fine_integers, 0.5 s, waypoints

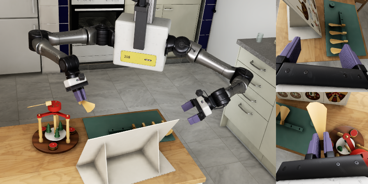R 560 -184 245, 32 46 -83, 81 -58 -1, 11. L 485 322 212, 27 -79 -55, -93 -35 4, 94. Base. Camera 1898 264 1101, -86 -12 -50, -18 98 9
55985,-18402,24496,-24618,-12623,-7490,1106,48518,32234,21185,19474,-13128,10161,9400,0,0,0

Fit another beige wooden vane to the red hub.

60491,-26782,27179,-22936,-14722,-7217,604,48548,32162,21218,19476,-13132,10155,9400,-13,-32,0
